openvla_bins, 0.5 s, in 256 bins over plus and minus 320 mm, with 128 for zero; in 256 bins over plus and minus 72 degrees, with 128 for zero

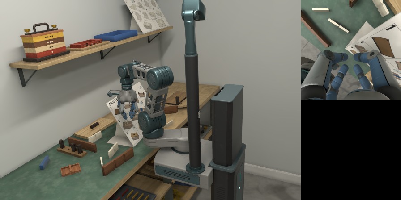R -127 85 1566, 0 92 38, 52 -33 79, 28, tips 0 -23 158, 23 0 157, 0 23 157, -23 0 157. Base. Camera 817, -9 -93 -35

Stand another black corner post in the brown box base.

83 144 108 129 127 131 44 128 128 128 128 128 128 128 128 128 128 128 128 128 128 128
